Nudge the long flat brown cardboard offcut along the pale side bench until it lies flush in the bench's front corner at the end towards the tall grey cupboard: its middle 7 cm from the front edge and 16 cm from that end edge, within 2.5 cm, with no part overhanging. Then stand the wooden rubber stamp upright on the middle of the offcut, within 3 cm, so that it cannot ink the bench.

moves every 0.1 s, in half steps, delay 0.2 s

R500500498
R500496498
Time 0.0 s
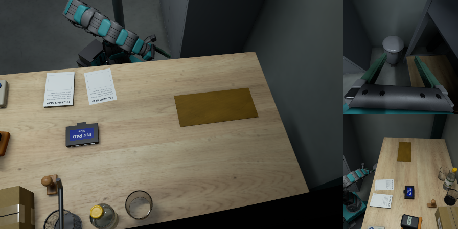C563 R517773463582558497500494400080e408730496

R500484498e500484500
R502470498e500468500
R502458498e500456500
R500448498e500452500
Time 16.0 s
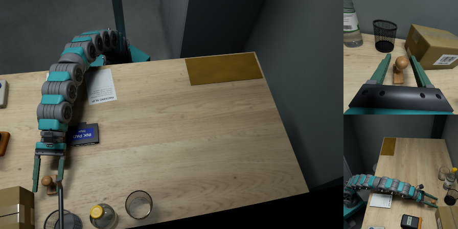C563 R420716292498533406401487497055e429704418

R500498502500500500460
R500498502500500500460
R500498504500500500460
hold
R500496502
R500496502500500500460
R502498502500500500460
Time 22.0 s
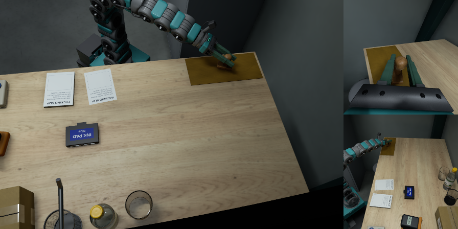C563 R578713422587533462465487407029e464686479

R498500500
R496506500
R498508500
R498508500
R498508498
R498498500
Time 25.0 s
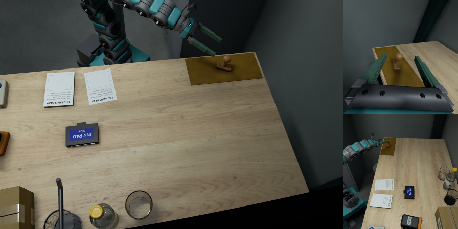C563 R559701430588529462464486408080e446684489

R498500500500500498500
hold
hold
hold
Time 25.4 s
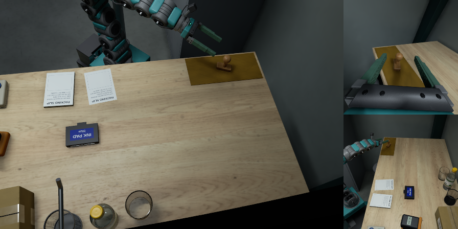C563 R559701430588529462464487408080e446684489

hold
hold
hold
hold
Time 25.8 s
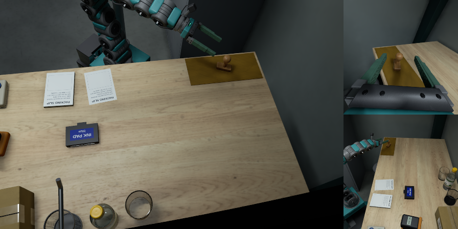C563 R559701430588529462464487408080e446684489

hold
hold
hold
hold
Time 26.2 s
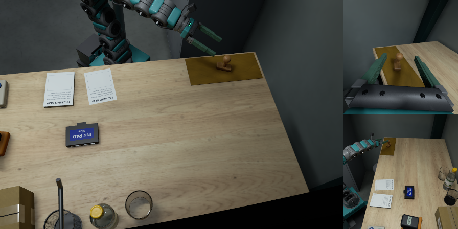C563 R559701430588529462464487408080e446684489

done
